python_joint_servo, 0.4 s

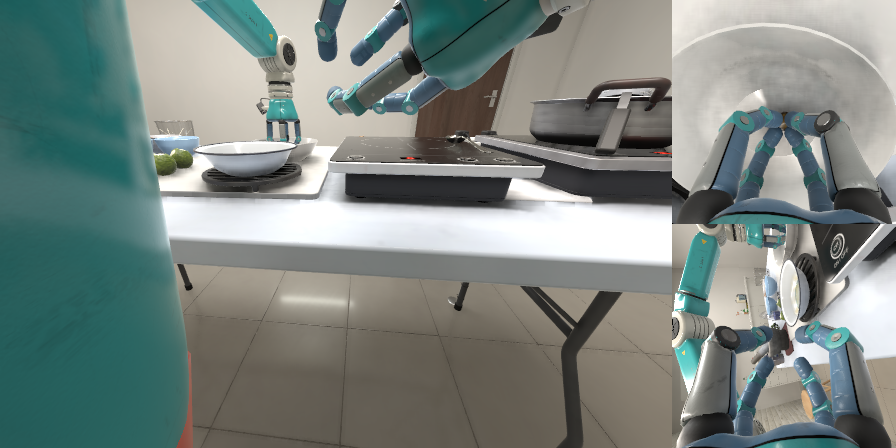R joints 91 16 -72 111 36 -30 -86, 295 242 906, -1 96 -28, -70 -20 -68, 34, tips 0 -24 123, 23 0 123, 0 24 123, -24 0 123. L joints -63 134 30 60 -40 66 34, 437 654 781, 0 1 -100, 55 84 1, 8, tips 0 10 122, 11 0 122, 0 -11 124, -10 0 124. Torso joints 259. Camera 138 71 875, 57 69 -44, 77 -63 0
right.servo_j([1.585, 0.278, -1.256, 1.944, 0.634, -0.515, -1.495])
right.gripper.move(0.034)
right.move_thumb(0.000, -0.024, 0.123)
right.move_index(0.023, 0.000, 0.123)
right.move_middle(0.000, 0.024, 0.123)
right.move_ring(-0.024, 0.000, 0.123)
left.servo_j([-1.098, 2.331, 0.527, 1.040, -0.699, 1.147, 0.587])
left.gripper.move(0.008)
left.move_thumb(0.000, 0.010, 0.122)
left.move_index(0.011, 0.000, 0.122)
left.move_middle(0.000, -0.011, 0.124)
left.move_ring(-0.010, 0.000, 0.124)
torso.move(0.259)

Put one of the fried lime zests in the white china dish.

right.move_thumb(0.000, -0.023, 0.123)
right.move_middle(0.000, 0.023, 0.123)
left.servo_j([-1.017, 2.311, 0.505, 1.051, -0.732, 1.198, 0.605])
left.gripper.move(0.034)
left.move_thumb(0.000, 0.024, 0.123)
left.move_index(0.024, 0.000, 0.124)
left.move_middle(0.000, -0.024, 0.123)
left.move_ring(-0.025, 0.000, 0.123)
